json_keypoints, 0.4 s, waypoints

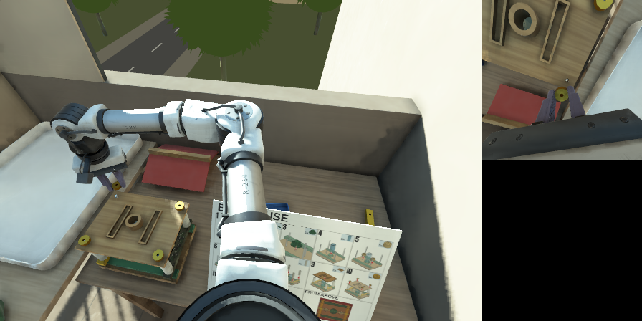R 608 401 197, 0 0 -100, -48 88 0, 23. Base. Camera 250 7 717, 68 6 -73, 9 -100 0
{"arm": {"points": [608.0, 400.2, 317.4, 618.6, 381.6, 197.4, 597.9, 419.6, 197.4]}, "base": [0.0, 0.0, 0.000]}

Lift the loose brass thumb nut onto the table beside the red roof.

{"arm": {"points": [629.1, 388.9, 311.7, 623.8, 371.1, 191.7, 635.1, 406.7, 191.8]}, "base": [0.1, 0.0, 0.000]}
